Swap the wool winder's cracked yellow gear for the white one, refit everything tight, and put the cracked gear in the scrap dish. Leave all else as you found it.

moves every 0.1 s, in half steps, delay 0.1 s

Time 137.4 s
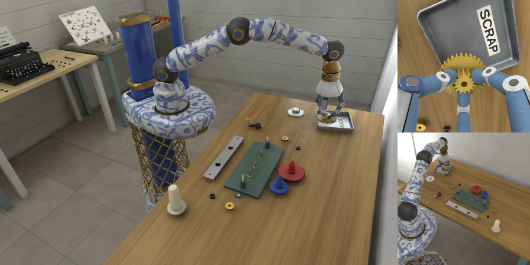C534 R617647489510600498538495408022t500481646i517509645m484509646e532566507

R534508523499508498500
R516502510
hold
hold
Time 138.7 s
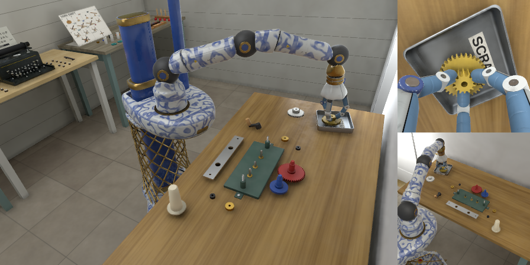C534 R624654493510599498534494406022t500481646i517509645m484509646e538579510

R500508500t500499500i501500500m499500500
R500502500t500498500i501501500m499501500
Rt500498500i502501500m498501500
Rt500497500i502501500m498501500
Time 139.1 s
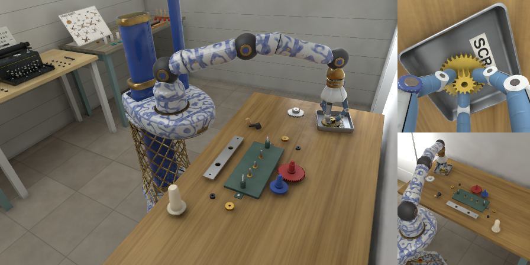C534 R624656493509600498534495406025t500480646i519510646m482510646e539582510

Rt500491500i506504500m492504500
Rt500489501i505503501m492504501
Rt500490501i504503501m493504501
R498496501t500493502m495503501
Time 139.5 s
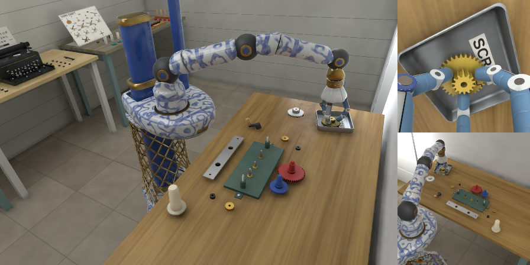C534 R624656493509600498534495406039t500472646i524514646m476513646e539582510

R498484501t500495501
R492472507498496501500t500499500m499501500
R475468521499484503500t500503500i501500500m501500500
R458474539499470504500t500504500
